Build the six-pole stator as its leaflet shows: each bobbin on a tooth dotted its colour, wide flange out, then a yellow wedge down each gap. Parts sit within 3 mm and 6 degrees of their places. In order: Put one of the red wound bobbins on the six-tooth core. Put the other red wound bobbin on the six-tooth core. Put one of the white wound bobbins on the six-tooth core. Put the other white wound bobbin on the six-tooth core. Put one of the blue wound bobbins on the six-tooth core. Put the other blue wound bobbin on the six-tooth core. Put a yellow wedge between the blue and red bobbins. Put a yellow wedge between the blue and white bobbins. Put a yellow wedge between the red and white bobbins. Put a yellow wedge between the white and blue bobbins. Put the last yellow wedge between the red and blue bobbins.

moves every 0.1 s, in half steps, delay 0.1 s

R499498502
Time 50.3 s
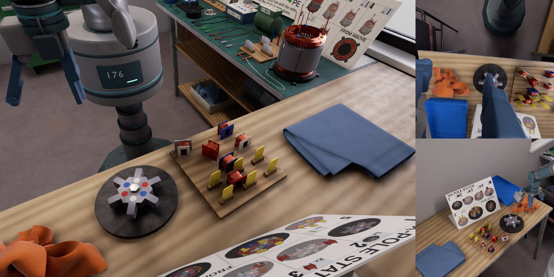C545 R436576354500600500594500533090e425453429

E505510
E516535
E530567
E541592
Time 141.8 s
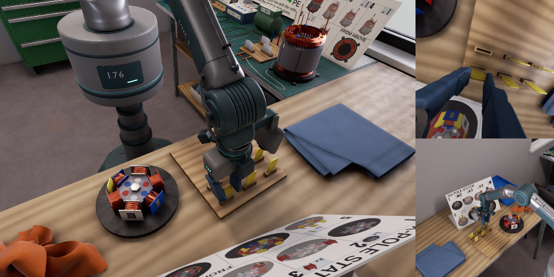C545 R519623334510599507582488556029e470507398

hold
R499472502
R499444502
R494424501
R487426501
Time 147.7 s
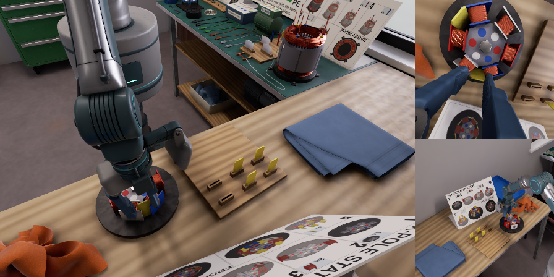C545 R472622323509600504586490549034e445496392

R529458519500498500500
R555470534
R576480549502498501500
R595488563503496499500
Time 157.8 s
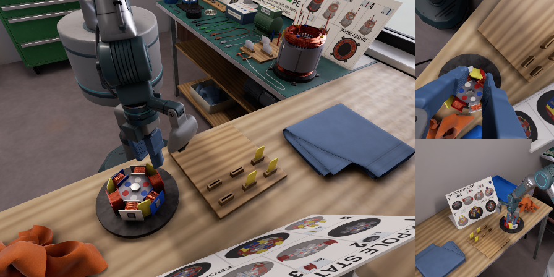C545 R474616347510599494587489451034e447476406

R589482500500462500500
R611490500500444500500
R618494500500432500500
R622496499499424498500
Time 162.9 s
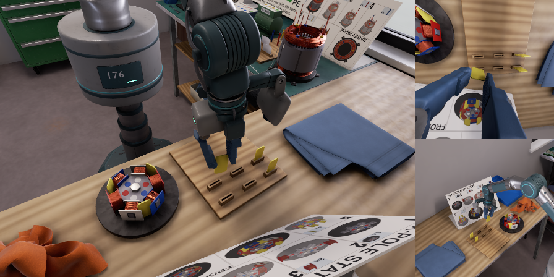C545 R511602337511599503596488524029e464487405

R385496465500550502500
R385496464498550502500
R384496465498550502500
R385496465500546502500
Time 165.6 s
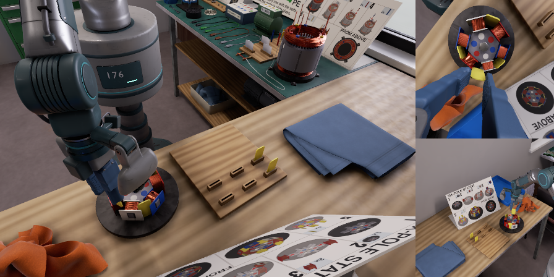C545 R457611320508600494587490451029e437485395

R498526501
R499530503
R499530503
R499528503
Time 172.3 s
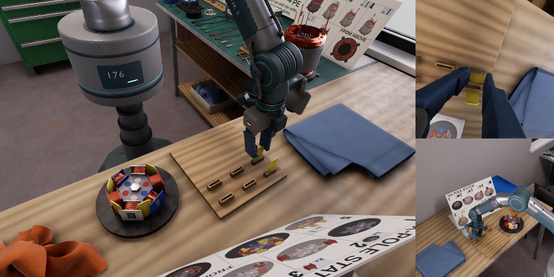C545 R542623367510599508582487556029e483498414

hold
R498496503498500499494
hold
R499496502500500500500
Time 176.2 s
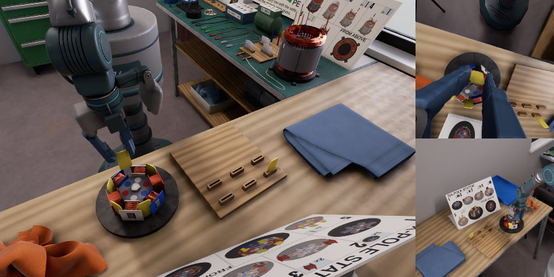C545 R457611350509600504586490550029e436472406

R501498503
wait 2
R498502503502500501500
R498508503501500503500
R499516502501500503500
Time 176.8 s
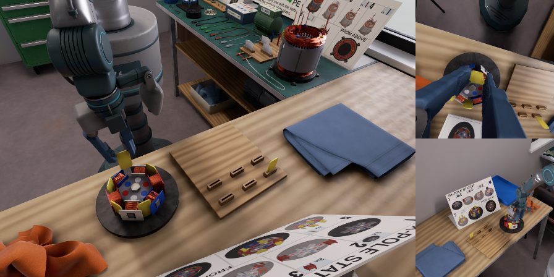C545 R457611350508600505586491550029e437472406

R501520503
R501526503
R501530503
R499532502
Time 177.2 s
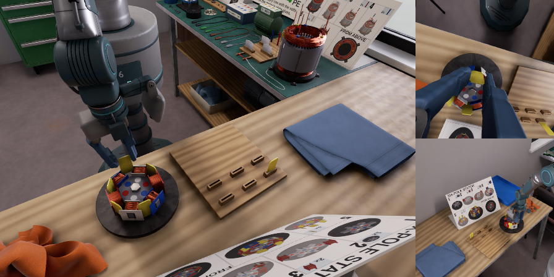C545 R457616350507600505586491550029e438475404

R499528502
R499520502
R501512503
R499504502
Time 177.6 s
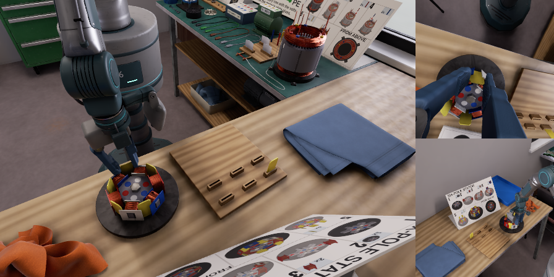C545 R457622350507600505586491550029e439479400

R499502502
hold
hold
hold
R501496503500500500510
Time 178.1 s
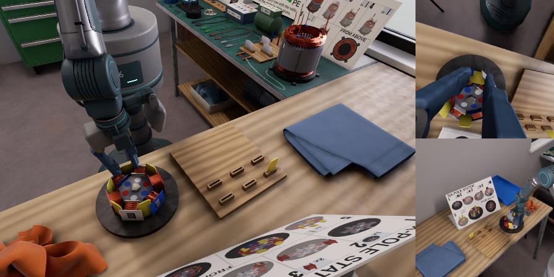C545 R457623350507600505586491550029e439480400

R501496503500500500505
hold
R499498502
hold
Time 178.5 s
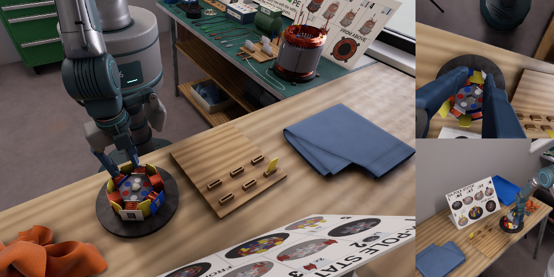C545 R457623350507600505586491550034e439480400

hold
R501476503
R504456505
R512450503
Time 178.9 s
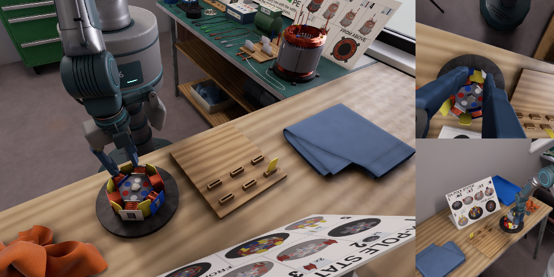C545 R457620350507600505586491550034e438479401

R525460505
R551470504
R578478506
R600488507501498498500
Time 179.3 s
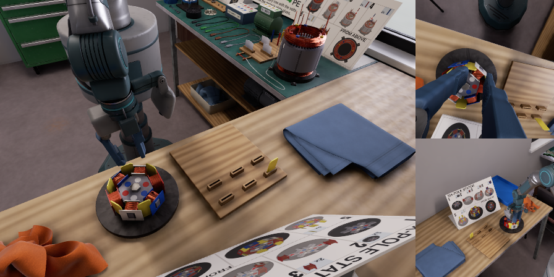C545 R464613351507600505586491550034e441474405

R611494509501496498500
R615498510
R616498509499498497500
R616496509499496497500
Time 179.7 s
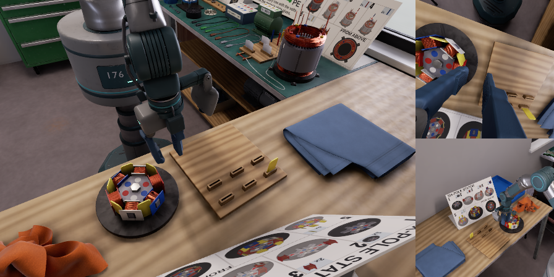C545 R487612352507600506585491552034e452477407

R614496509500496496500
R615498508500496496500
R615498509
R615498510499496497500
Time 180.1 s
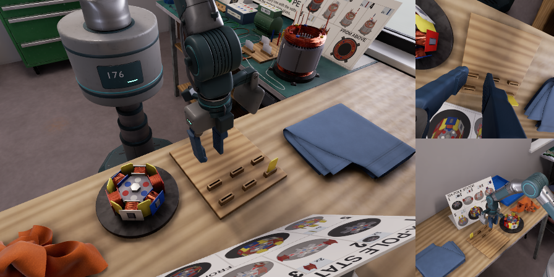C545 R512612353508599506584490554034e464483409

R613496509500496496500
R613500507
R608502507501498498500
R592508506499498497500
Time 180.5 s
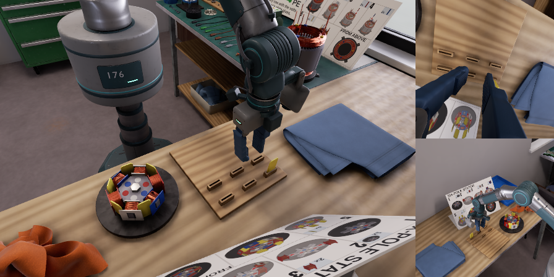C545 R536612355509599507583489555034e476493411

R572510505
R544512503
R522512503
R509510501
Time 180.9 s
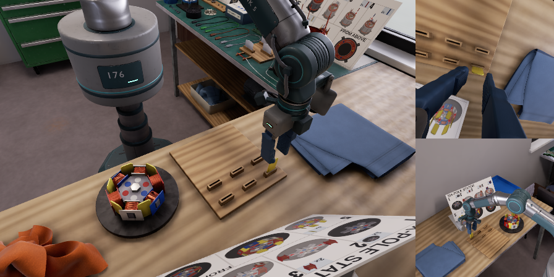C545 R550615356509599507582488556034e485504411

hold
R497500501
hold
hold
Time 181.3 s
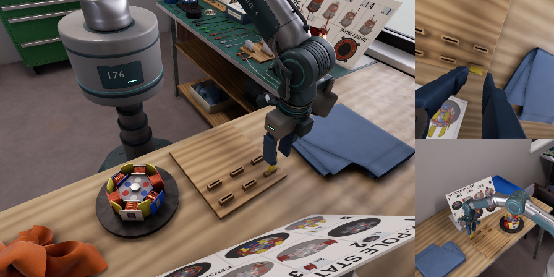C545 R551616356510599507582488556034e485506411

hold
hold
hold
R494496501
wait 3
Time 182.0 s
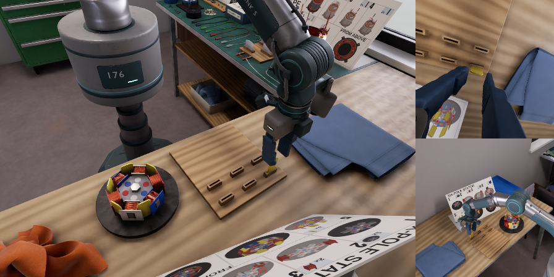C545 R550616355510599507582488556034e485506411

R497514501
R497530501502500501500
R497532501
R498520499
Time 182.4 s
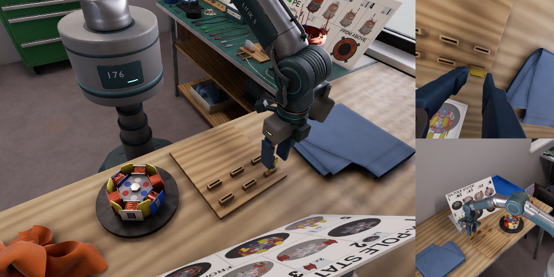C545 R550621355509599508582488556034e486508410

R496508499
R494502501
R494498501
hold
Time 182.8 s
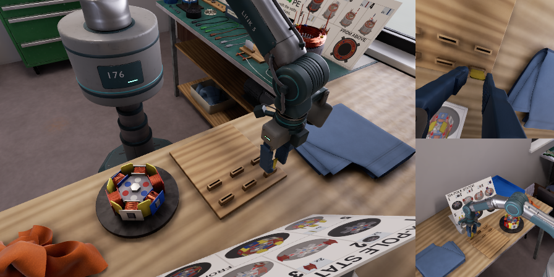C545 R550623355509599508582488556034e486511410

hold
hold
R499498502500500500490
hold
hold
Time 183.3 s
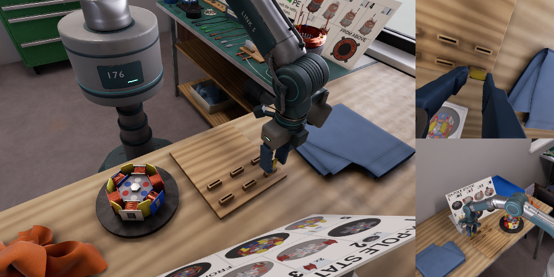C545 R550623355509599508582488556034e486511410

R496496502
hold
hold
R497496501498500499494
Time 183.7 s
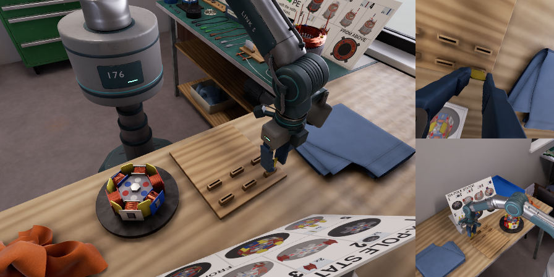C545 R550623355509599508582488556029e486511410

hold
hold
hold
R499468502
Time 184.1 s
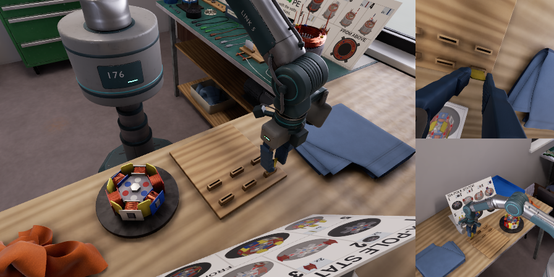C545 R550623355510599507582488556029e486510410

R496438502
R490416500501494498500
R479416498502486501500
R461428492502482501500
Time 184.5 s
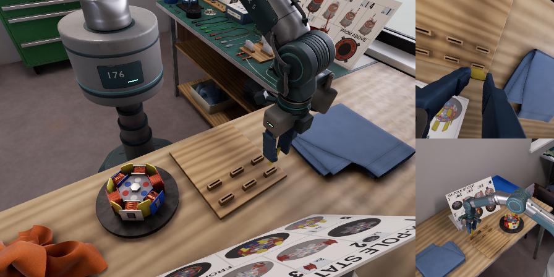C545 R549611355510599507580488558029e484504411

R443448489502478501500
R417470484500472500500
R398484479500464500500
R384492475500458500500
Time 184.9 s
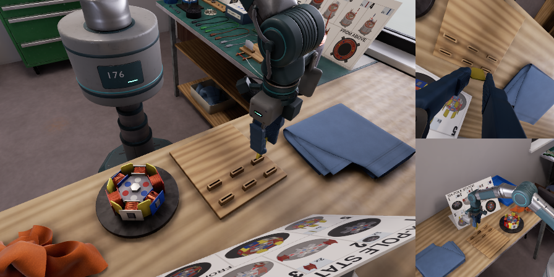C545 R536602352508599509568488572029e477494411

R376496473500452503500
R374496474500450503500
R374496474499448503500
R373496473500450500500
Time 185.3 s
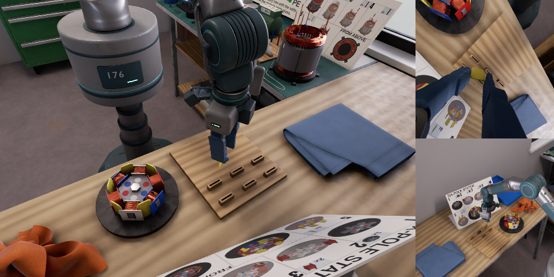C545 R511602346505599511540488591029e466486408

R374498473501454502500
R379502473499460502500
R392510476498466502500
R421522483498476502500
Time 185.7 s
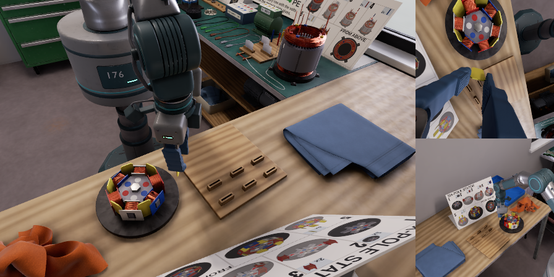C545 R485602341501599512509488599029e454482404

R449532491500484502500
R478532497
R492526500
R500514502
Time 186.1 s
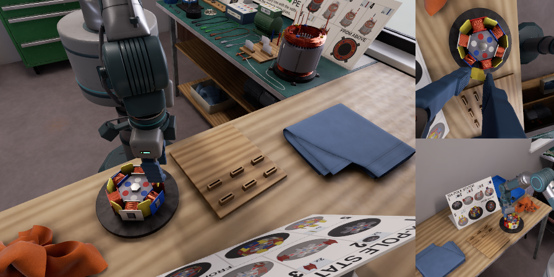C545 R476609338499599512499488599029e449484400

R500506502
hold
hold
hold
hold
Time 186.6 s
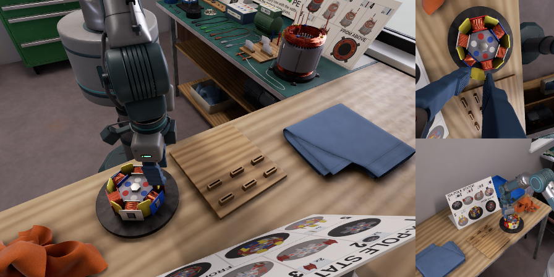C545 R476610338499599512499488599029e450485400

hold
R500498502
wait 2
R500502502498498498500
R502508502
R500514504500500498500
R500520504
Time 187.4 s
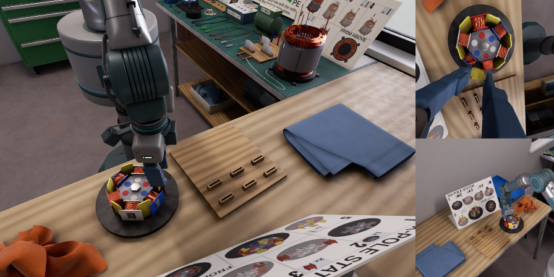C545 R477612338500599511498489599029e450485400

R498528502
R500532500
R500530502
R498526502
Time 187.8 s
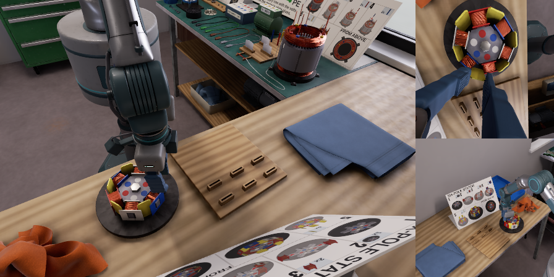C545 R477618339500599512499488599029e450489397

R498518502
R498512502
R500506502
R500502502
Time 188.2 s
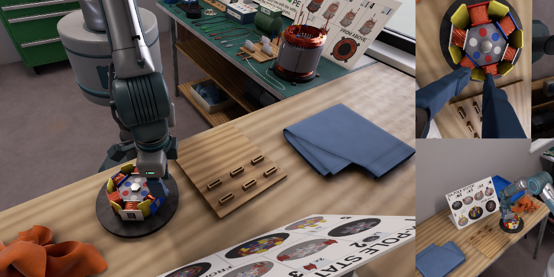C545 R477622339501599512499488599029e451492396

hold
hold
R498498502498500500510
R498498502500500500505
R500498502500500500500
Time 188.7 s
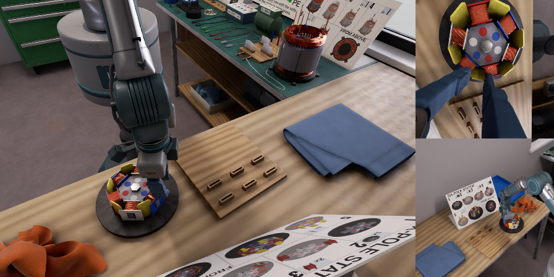C545 R477623339500599511499489599029e451492396

hold
hold
R498496502
hold
hold
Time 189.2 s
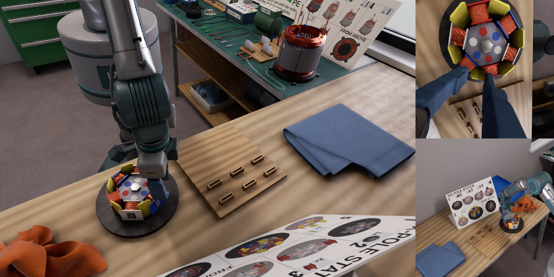C545 R477623339500599511499489599034e451492396

hold
R500476504
R500454504
R496440502
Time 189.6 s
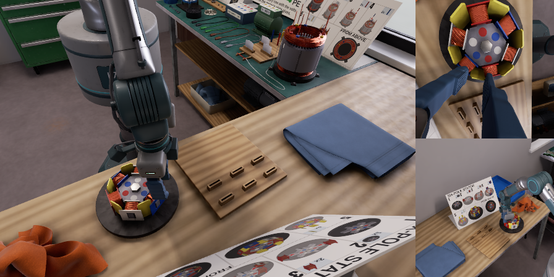C545 R477621339500599511499489599034e451491396

R490444498
R478450490
R466456480
R448462469
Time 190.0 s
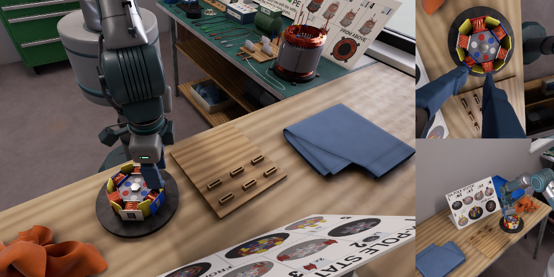C545 R475610338500599511499489599034e448485400

R435464461
R423466455
R419466451
R427468457
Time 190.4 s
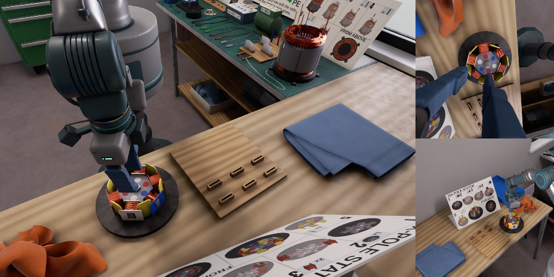C545 R462603330501599511499489599034e441483398

R442472467
R464478480
R480484488
R492490496
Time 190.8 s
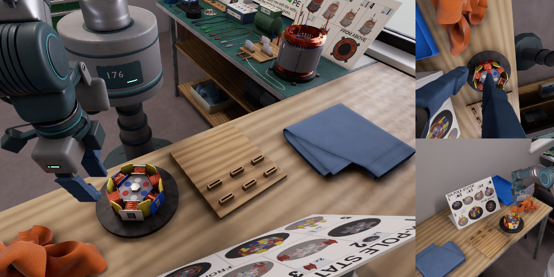C545 R450598322501599512499488599034e434484396

hold
hold
hold
hold
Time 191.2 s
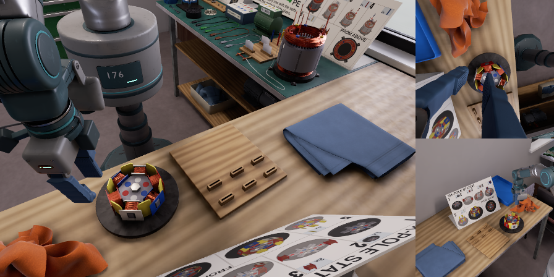C545 R448597321500599511499489599034e434484396

R500494502500500500536
hold
R498494502
hold
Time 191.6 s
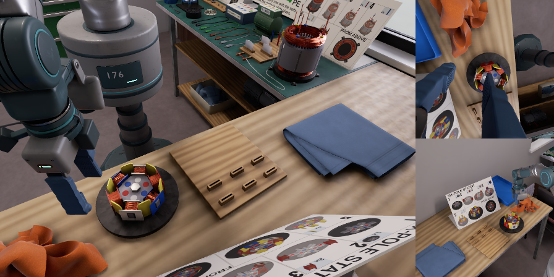C545 R448596321500599512499488599069e434484396

hold
hold
hold
hold
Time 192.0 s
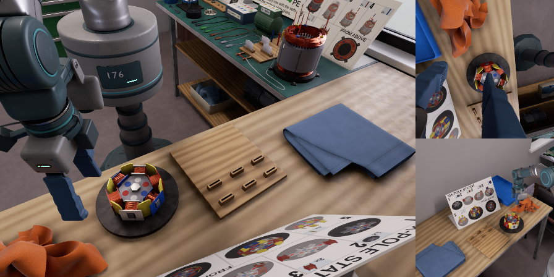C545 R448596321501599512499488599070e433484396

hold
hold
hold
hold
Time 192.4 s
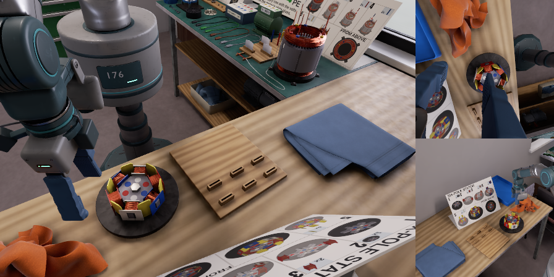C545 R448596321500599512499488599070e433484396

done
